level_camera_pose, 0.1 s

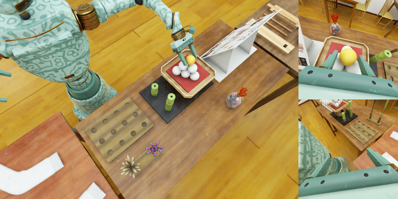R -590 616 314, 73 68 12, 19 -2 -98, 110. L 210 723 526, 49 65 -58, -76 -1 -65, 63. Base. Camera 945, 0 92 38, 100 0 0
R352654328573568512519498402110 L552681382549565442424499435063 B500500500

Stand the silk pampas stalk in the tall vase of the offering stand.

L549675383549564441424499435063
